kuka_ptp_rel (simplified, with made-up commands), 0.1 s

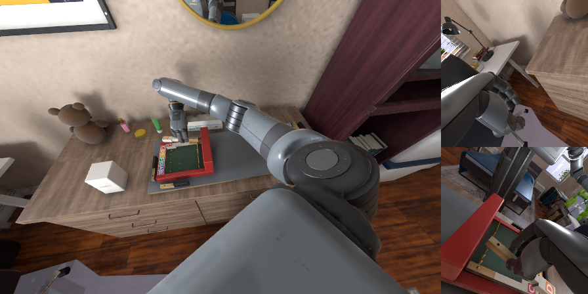R joints 61 33 -44 53 94 -111 -112, 586 -224 119, -5 -1 -100, -80 60 4, 8, tips 17 36 123, 25 61 124, 6 59 124, -14 42 57. L joints -35 71 16 127 40 -58 56, 440 453 175, 1 -1 -100, -90 -43 -1, 23, tips 17 -27 124, 25 -67 125, 6 -67 125, -14 -68 121. Torso joints 698. Base. Head -38 52. Camera 110 -81 648, 49 -36 -79, -61 -79 -2

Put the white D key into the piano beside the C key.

R: PTP_REL {A1 0.90, A2 -0.54, A3 -3.00, A4 -1.11, A5 0.67, A6 0.10, A7 -3.60}
R: GRIP(0.0)
L: PTP_REL {A1 -0.01, A2 -0.01, A3 -0.03, A4 0.02, A5 -0.06, A6 0.00, A7 0.04}
L: GRIP(23.5)
